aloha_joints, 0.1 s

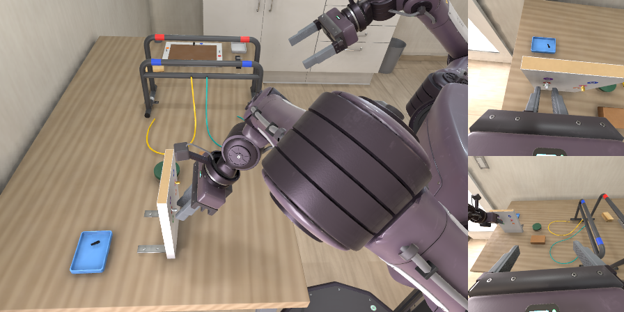R joints 100 117 -51 139 -64 29 -72, 382 -325 330, 75 36 -56, 44 -90 1, 110. L joints 132 11 -125 109 -67 0 22, 531 80 138, 52 19 -83, 34 -94 0, 22. Torso joints 618. Camera 333 446 675, 18 -70 -68, -95 -29 5
[2.312, 0.192, -2.176, 1.908, -1.162, 0.005, 0.382, 0.20, 1.744, 2.042, -0.891, 2.419, -1.116, 0.504, -1.262, 1.00, 0.618]

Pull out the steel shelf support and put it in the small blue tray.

[2.305, 0.193, -2.184, 1.894, -1.155, 0.000, 0.369, 0.20, 1.743, 2.041, -0.891, 2.419, -1.116, 0.503, -1.262, 1.00, 0.618]
